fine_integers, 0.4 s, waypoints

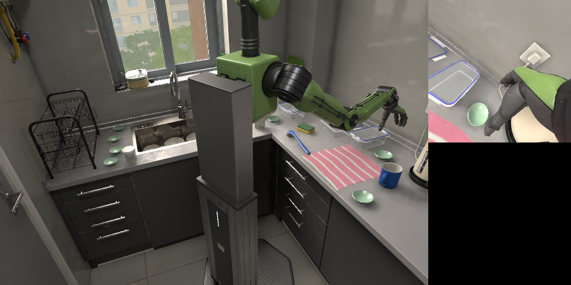R 721 -287 1010, 0 0 -100, 95 -31 0, 96, tips 15 -12 123, 21 106 124, 4 106 125, -13 107 122. Base. Camera -681 -703 1710, 52 69 -51, 76 -64 -8
72069,-28707,101022,25389,18500,29,9600,1497,-1204,12306,2111,10566,12424,396,10633,12532,-1253,10669,12162,0,0,0

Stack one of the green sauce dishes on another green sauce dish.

72065,-28670,91003,25392,18473,6,9600,1492,-1200,12307,2112,10562,12425,393,10631,12533,-1256,10666,12164,6,0,-4
